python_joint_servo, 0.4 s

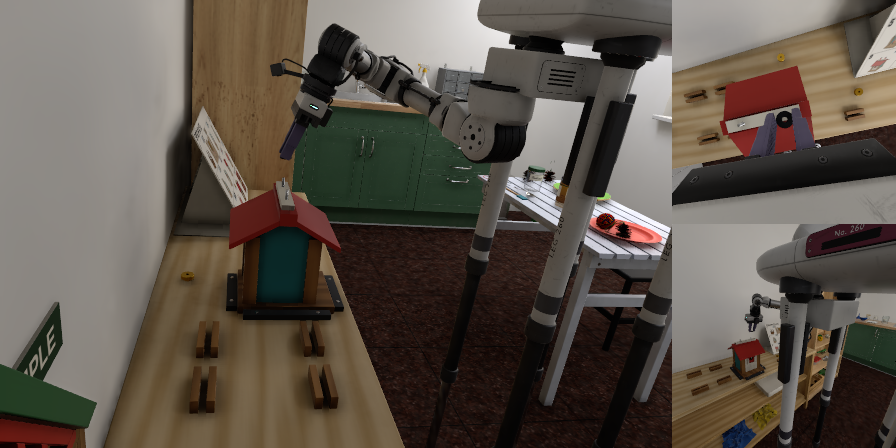R joints 70 99 -69 130 -89 90 64, 662 -21 296, 37 -1 -93, -3 -100 0, 23. Torso joints 681. Base. Camera 772 977 528, -21 -91 -35, -98 18 11
arm.servo_j([1.220, 1.732, -1.207, 2.268, -1.551, 1.573, 1.109])
arm.gripper.move(0.023)
torso.move(0.681)
base.move(0.000, 0.000, 0.000)

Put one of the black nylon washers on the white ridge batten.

arm.servo_j([1.207, 1.703, -1.273, 2.298, -1.618, 1.532, 1.128])
arm.gripper.move(0.000)
